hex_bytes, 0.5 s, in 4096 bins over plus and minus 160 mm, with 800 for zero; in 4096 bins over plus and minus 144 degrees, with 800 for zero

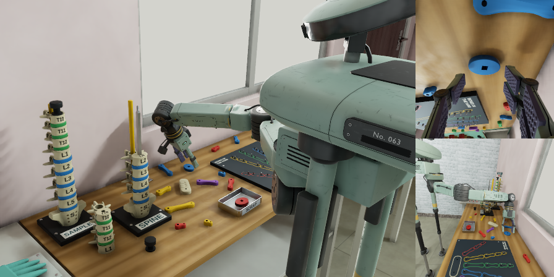R -48 681 1378, 35 87 35, -62 -6 78, 59. Base. Camera 720, 1 39 92, 100 -3 0

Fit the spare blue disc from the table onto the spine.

84C7FA8887FE8007FC812800800800
